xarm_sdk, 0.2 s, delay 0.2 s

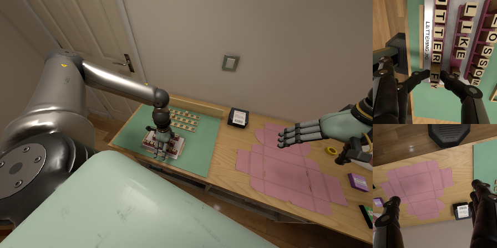R 436 -212 376, 0 0 -100, 0 100 0, 126, tips 0 -75 145, 23 74 147, 0 74 147, -23 74 147. L 357 291 86, -8 0 -100, 99 14 -8, 13, tips 0 16 145, 23 -84 143, 0 -14 146, -23 -78 144. Base. Head 28 53. Camera 119 36 713, 53 28 -80, 47 -88 0
right.set_servo_cartesian([435.7, -212.0, 375.7, -180.0, -0.1, 180.0])
right.set_gripper_position(850)
right.move_thumb(0.0, -75.3, 145.1)
right.move_index(23.0, 73.6, 146.7)
right.move_middle(0.0, 73.6, 146.7)
right.move_ring(-23.0, 73.6, 146.7)
left.set_servo_cartesian([357.0, 290.6, 85.7, -175.4, -0.7, 98.2])
left.set_gripper_position(88)
left.move_thumb(0.0, 16.4, 144.7)
left.move_index(23.0, -83.8, 143.2)
left.move_middle(0.0, -14.4, 146.3)
left.move_ring(-23.0, -78.2, 144.5)
base.move(0.0, 0.0, 0.0)
head.move(27.9, 52.6)

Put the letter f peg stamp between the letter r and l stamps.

right.set_servo_cartesian([436.5, -212.1, 375.4, -180.0, -0.2, 180.0])
left.set_servo_cartesian([357.0, 290.9, 58.5, -175.2, -0.7, 98.2])
left.move_thumb(0.0, 17.4, 144.7)
left.move_index(23.0, -83.4, 143.0)
left.move_middle(0.0, -15.6, 146.4)
left.move_ring(-23.0, -77.9, 144.7)
base.move(-0.1, 0.1, 0.0)
